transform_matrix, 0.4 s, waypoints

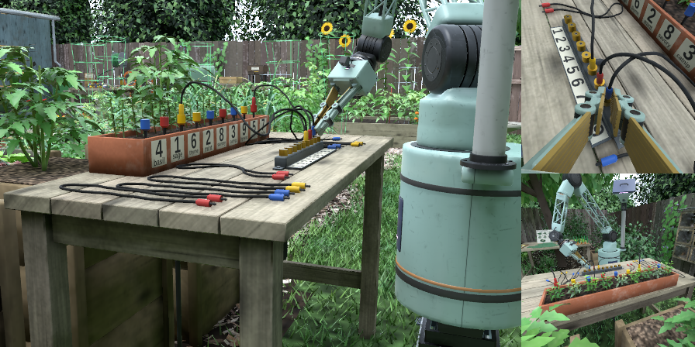R 429 -359 78, 36 61 -71, 86 -50 0, 11. Camera 20 1204 228, 35 -92 -18, -93 -36 1
matrix: 0.353 0.865 0.357 0.429 0.612 -0.502 0.611 -0.359 0.708 0.003 -0.706 0.078; gripper: 0.011

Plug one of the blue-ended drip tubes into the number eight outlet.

matrix: 0.361 0.864 0.350 0.430 0.621 -0.503 0.601 -0.358 0.695 0.000 -0.719 0.063; gripper: 0.000
